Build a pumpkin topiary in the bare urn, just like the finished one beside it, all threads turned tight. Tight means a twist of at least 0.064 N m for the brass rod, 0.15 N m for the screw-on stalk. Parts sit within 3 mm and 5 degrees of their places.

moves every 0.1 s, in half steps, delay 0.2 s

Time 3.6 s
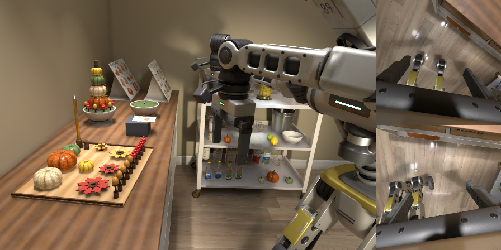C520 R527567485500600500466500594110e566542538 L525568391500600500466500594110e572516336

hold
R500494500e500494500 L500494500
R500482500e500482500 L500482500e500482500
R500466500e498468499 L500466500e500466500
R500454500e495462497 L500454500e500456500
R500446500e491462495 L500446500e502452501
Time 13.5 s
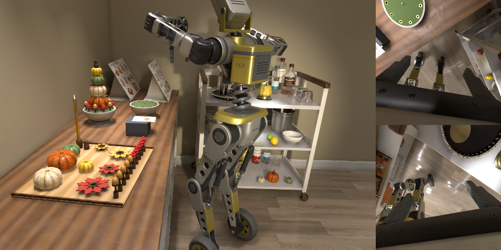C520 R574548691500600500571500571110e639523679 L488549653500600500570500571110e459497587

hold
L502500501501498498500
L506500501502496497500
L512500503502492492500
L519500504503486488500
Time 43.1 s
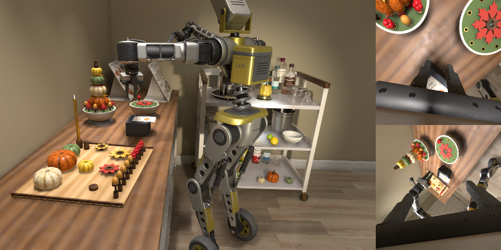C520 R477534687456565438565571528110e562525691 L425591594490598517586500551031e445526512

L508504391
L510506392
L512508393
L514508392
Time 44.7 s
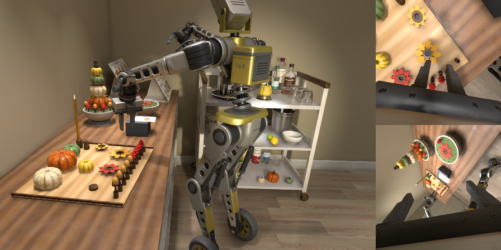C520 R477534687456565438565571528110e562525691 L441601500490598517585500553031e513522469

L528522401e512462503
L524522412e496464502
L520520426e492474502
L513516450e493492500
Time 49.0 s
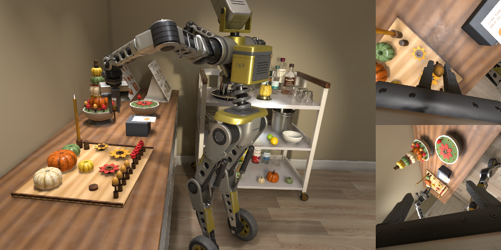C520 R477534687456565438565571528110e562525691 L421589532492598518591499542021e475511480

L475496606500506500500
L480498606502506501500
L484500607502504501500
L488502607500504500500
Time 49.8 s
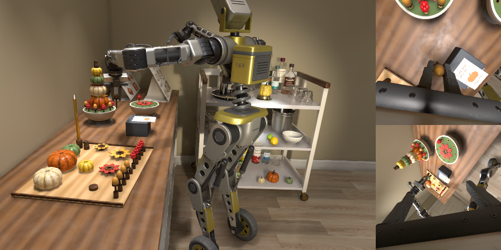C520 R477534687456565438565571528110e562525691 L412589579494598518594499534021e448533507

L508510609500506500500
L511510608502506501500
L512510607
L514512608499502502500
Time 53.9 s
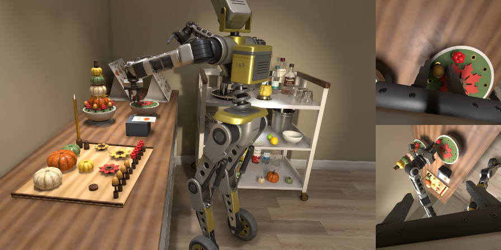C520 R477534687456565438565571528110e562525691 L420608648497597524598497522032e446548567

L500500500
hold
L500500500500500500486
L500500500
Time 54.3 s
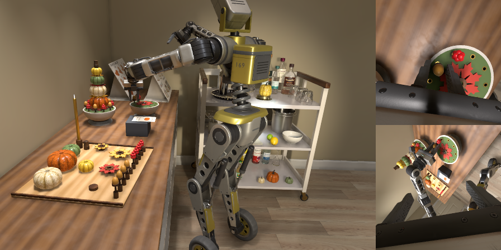C520 R477534687456565438565571528110e562525691 L420608648497596527598497521032e446549565

hold
hold
hold
hold
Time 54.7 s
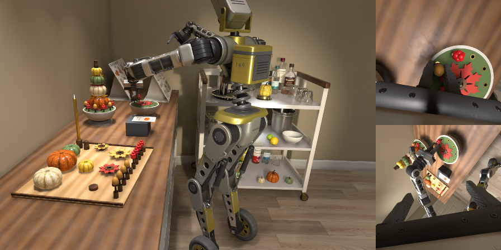C520 R477534687456565438565571528110e562525691 L420608648497596527598497521021e446549565

L499498502494500499500
L498496503489500498500
L498498503491500499500
L499502502493500500500
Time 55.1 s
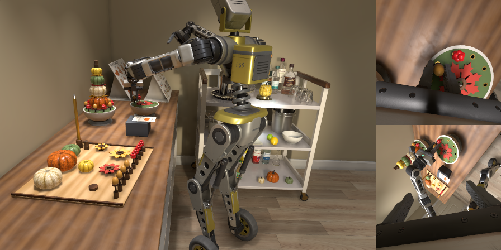C520 R477534687456565438565571528110e562525691 L420608648497597524598497522021e446548568

L500502500
hold
hold
L500500500500500500511
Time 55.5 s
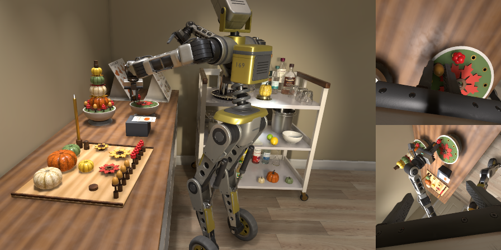C520 R477534687456565438565571528110e562525691 L420608649497598520598498522021e447547571

hold
hold
hold
hold
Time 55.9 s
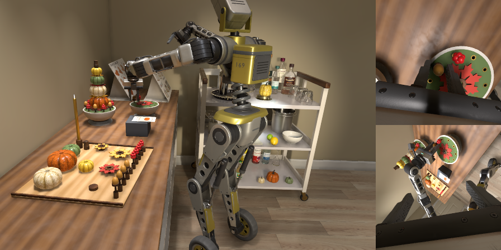C520 R477534687456565438565571528110e562525691 L420608649497598520598498522032e447547571

hold
hold
hold
hold
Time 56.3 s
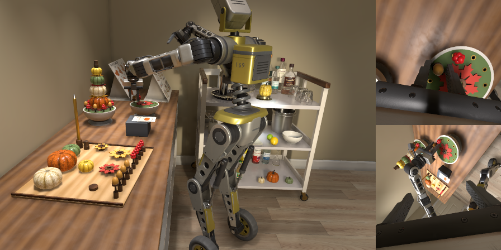C520 R477534687456565438565571528110e562525691 L420608649497598520598498522032e447547571

hold
hold
hold
hold
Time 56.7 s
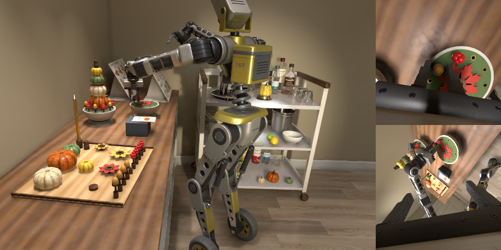C520 R477534687456565438565571528110e562525691 L420608649497598520598498522032e447547571

hold
hold
L500484500
L499464497
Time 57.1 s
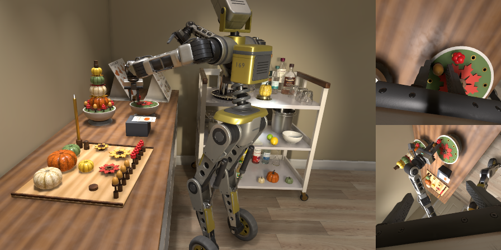C520 R477534687456565438565571528110e562525691 L420608649497598520598498522032e447547571

L499442490500498500500
L501432475500496500500
L500448440500494500500
L501472408500494500500
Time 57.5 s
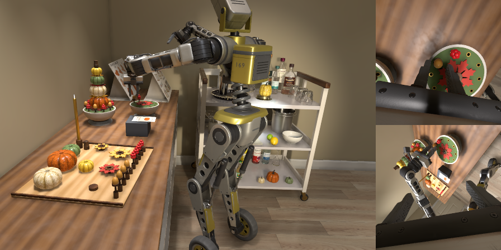C520 R477535687456565438565571528110e562525691 L420597646497598520597499523032e444543566

L501486392498494499500
L503492388498494499500e488490389
L505496389e496484391
L505498389499498497500
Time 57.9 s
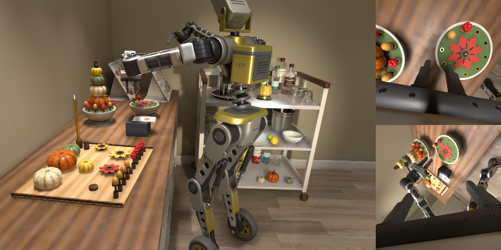C520 R477535687456565438565571528110e562525691 L420592624495598520596499528032e440542543

L502496390499496497500
L502498390500496500500
L504498391500496500500
L505498389498494499500
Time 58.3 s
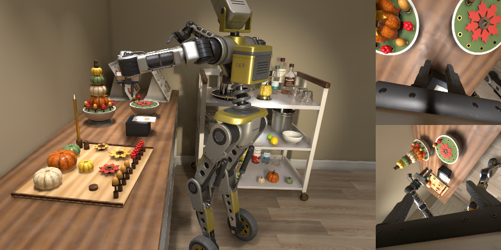C520 R477534687456565438565571528110e562525691 L420591600495598520595499530032e443537519

L506500390498494499500
L508502391500496500500
L510502392500494500500
L513504391498494499500
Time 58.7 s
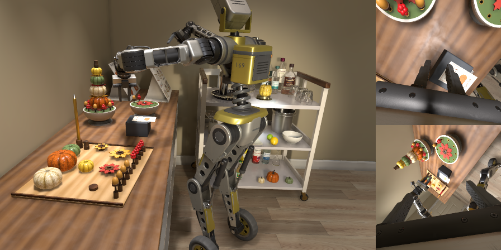C520 R477534687456565438565571528110e562525691 L422591575494598519594499534032e453528499

L513506391498494499500
L515508391500494500500e568444447
L517508392500494500500e572450452
L519508393
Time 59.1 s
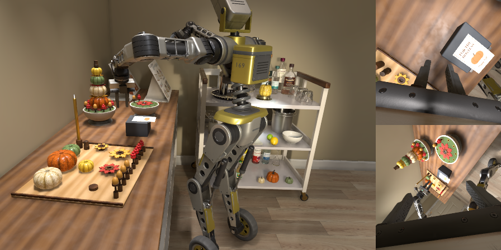C520 R477534687456565438565571528110e562525691 L425592551493598519592499538032e467515485

L522510395498496499500
L523512393498494499500
L525514394500494500500
L527516395500494500500
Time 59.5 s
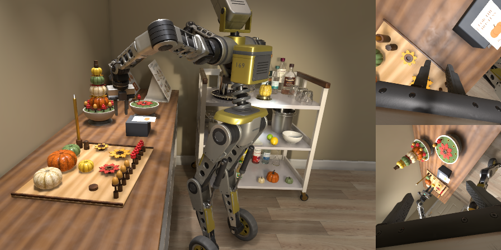C520 R477535687456565438565571528110e562525691 L429594527492598518591499542032e482505478

L528516396498494499500
L528516396498496499500
L531518395499496502500e552504486
L530520397499496502500e553514485
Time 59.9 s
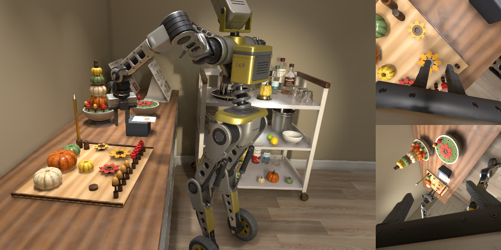C520 R477534687456565438565571528110e562525691 L435598504492598518589499546032e494501474

L532520398
L532520398498496499497
L532520398498496499497
L531522400500496500500
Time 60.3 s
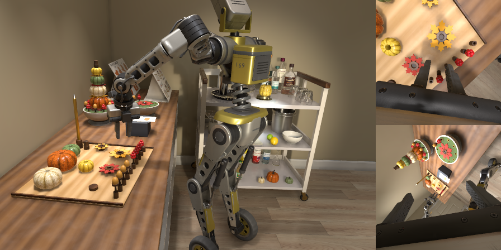C520 R477534687456565438565571528110e562525691 L442602482491598517587500549029e505505471

L526522411500494500500
L522520427498494499500
L514516448498496499500
L509512468499496502500
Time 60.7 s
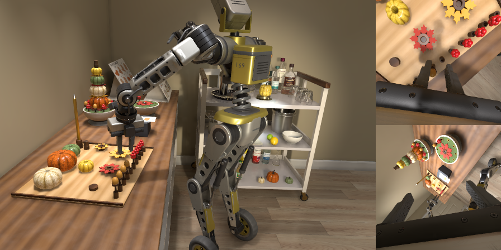C520 R477534687456565438565571528110e562525691 L448607462490598517585499552029e510512470

L504508486
hold
hold
hold
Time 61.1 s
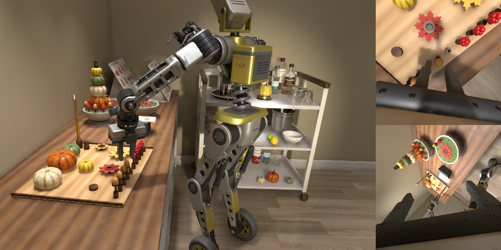C520 R477534687456565438565571528110e562525691 L449609458489598516584500554029e511514469

L501510503
L501522505
L500536504
L499542502
L499536502
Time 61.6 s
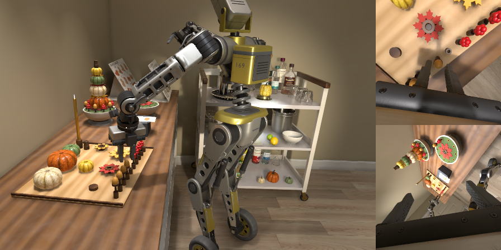C520 R477534687456565438565571528110e562525691 L450612458489598516584500553029e510517469

L500524500
L500512500
hold
hold
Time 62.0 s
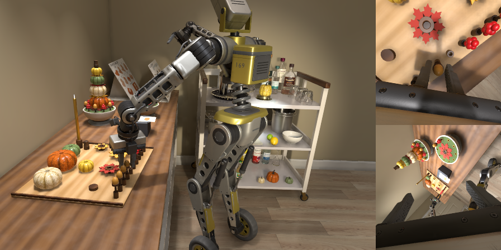C520 R477534687456565438565571528110e562525691 L449619459489598516584500554029e508520469

L502500501498500499489
hold
hold
hold
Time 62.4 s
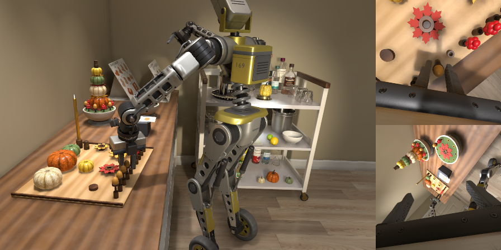C520 R477534687456565438565571528110e562525691 L450619459490598516585500553021e508520469

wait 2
L501484498
L500466500
L499440502
L497424510
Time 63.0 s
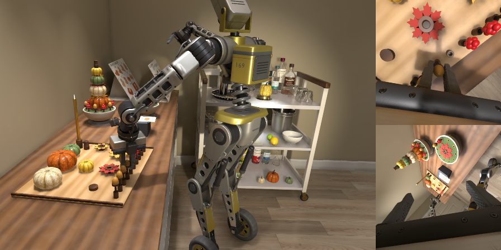C520 R477534687456565438565571528110e562525691 L450617459490598515584500554021e509518469

L484438544503504499500
L470464580503506499500e479458508
L462480596500506500500e464462509
L463486599500504500500
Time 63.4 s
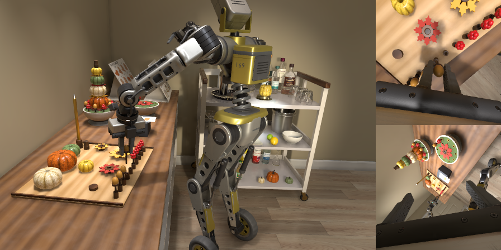C520 R478534687455565438565571528110e562525691 L447604465490598516585500552021e509508470

L462490601
L462492601500502500500
L462492601500504500500
L463492599
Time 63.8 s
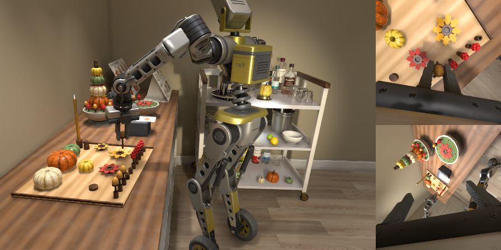C520 R477534687456565438565571528110e562525691 L439601487491598516587500550021e499502473

L463492599502502501500
L463492599502502501500
L465494600500504500500
L469494600500504500500
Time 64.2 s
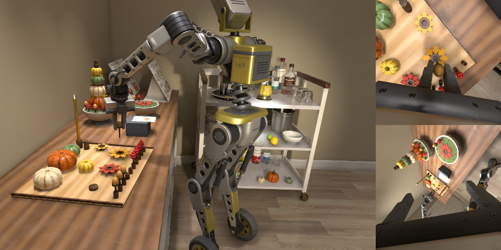C520 R477535687456565438565571528110e562525691 L431599509491598517588500548021e487503476

L471492601500504500500
L474492603
L478494605502504501500
L482494603502504501500
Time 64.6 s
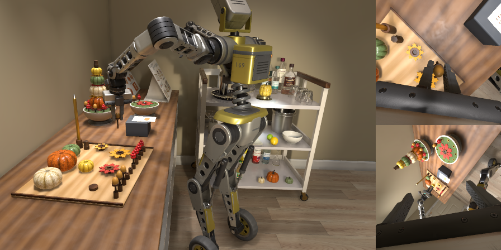C520 R477534687456565438565571528110e562525691 L424597532491598516589500545021e473509481

L486492603500504500500
L489492605500504500500
L491492606500504500500
L496492606500504500500
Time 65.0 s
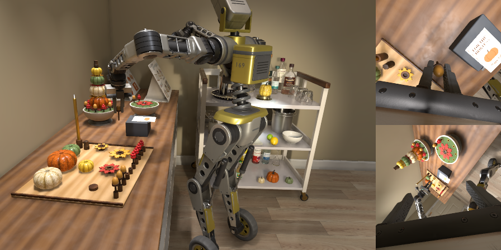C520 R477534687456565438565571528110e562525691 L420596555492598517591500542021e460520490

L500492607502504501500
L503494606502504501500
L506494605e456540583
L511494604500504500500
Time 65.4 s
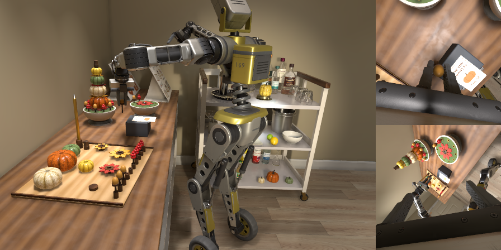C520 R477534687456565438565571528110e562525691 L420594578492598518592500540021e449533505

L515492606
L517492605500504500500
L520492604
L523494604501504503500
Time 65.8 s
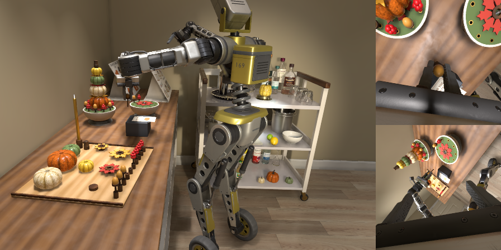C520 R477534687456565438565571528110e562525691 L422593602493598518593500537021e442540525

L524496602
L524496602500502500500
L523498604500504500500
L523500604
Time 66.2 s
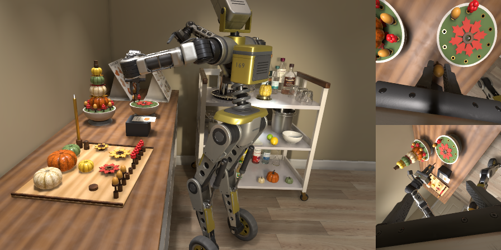C520 R477534687456565438565571528110e562525691 L427591625493598517594501535021e441543547

L523504604502504501500e520494600
L523508599502504501500
L519514586500504500500
L515520569500504500500
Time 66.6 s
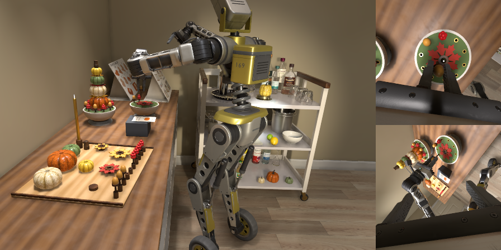C520 R477534687456565438565571528110e562525691 L433592648493598517595501533021e445543569

L509524544
L504522521502502501500
L500514507
hold
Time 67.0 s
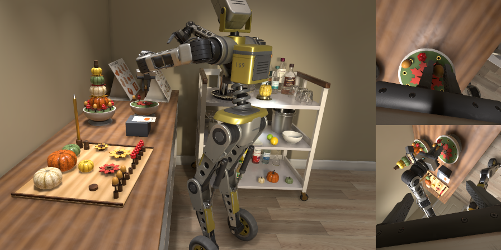C520 R477535687456565438565571528110e562525691 L436596661494598517595501530021e451544580

hold
hold
L501514498501500498500
L501528498502500497500
